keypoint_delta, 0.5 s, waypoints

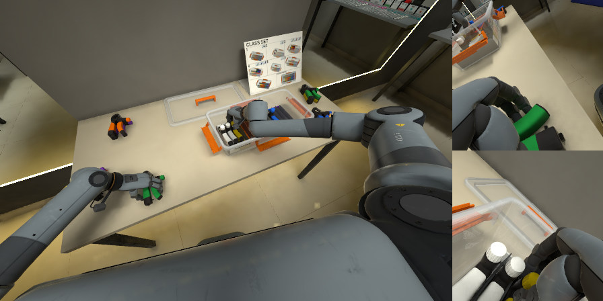R 34 569 538, -6 99 11, -53 -13 84, 14, tips 18 31 123, 25 61 124, 6 62 124, -14 43 56. L -314 633 208, 7 99 -11, -86 0 -51, 55, tips 16 -11 124, 27 -84 125, 6 -80 124, -13 -40 62. Base. Camera 655, 0 83 56, 100 0 0

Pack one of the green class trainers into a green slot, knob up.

R500501500492497512506501488t500516495i499492498m500491497r500500500 L500500500514500509485500492t504466493i498519497m500518496r500499495
